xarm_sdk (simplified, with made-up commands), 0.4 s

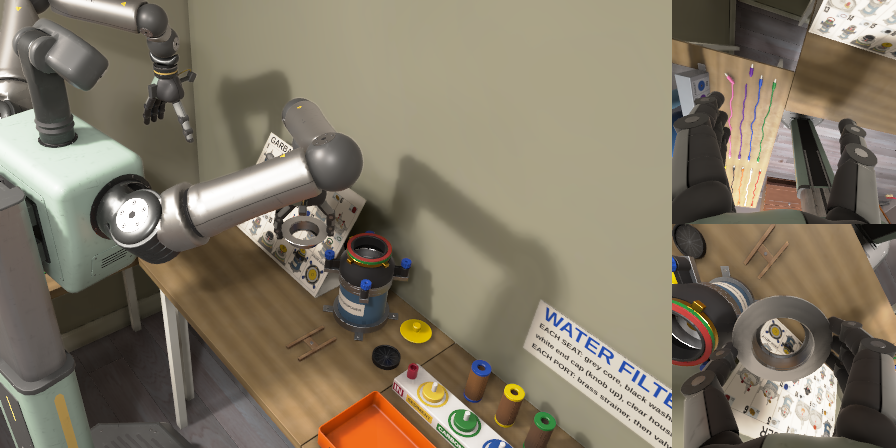R 482 -245 266, 0 2 -100, -65 76 1, 105, tips 0 -63 145, 23 55 147, 0 59 146, -23 56 147. L 476 236 349, 0 0 -100, 0 -100 0, 126, tips 0 76 145, 23 -74 147, 0 -74 147, -23 -74 147. Base. Camera -437 -1033 1201, 64 48 -60, 64 -76 7
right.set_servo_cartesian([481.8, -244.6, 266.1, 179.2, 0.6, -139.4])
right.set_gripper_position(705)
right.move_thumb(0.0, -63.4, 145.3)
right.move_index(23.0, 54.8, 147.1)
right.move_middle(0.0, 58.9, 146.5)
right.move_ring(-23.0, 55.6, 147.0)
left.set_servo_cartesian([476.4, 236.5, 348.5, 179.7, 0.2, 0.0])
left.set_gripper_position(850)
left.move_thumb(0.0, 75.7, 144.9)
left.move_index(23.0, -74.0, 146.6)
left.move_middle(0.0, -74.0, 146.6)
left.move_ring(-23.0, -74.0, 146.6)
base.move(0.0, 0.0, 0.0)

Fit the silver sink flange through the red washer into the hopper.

right.set_servo_cartesian([543.7, -322.4, 280.5, 179.4, 0.4, -139.5])
right.set_gripper_position(605)
right.move_thumb(0.0, -47.0, 147.1)
right.move_index(23.0, 48.1, 148.0)
right.move_middle(0.0, 47.5, 147.6)
right.move_ring(-23.0, 48.8, 147.5)
left.set_servo_cartesian([476.8, 236.2, 348.2, 179.7, 0.3, 0.0])
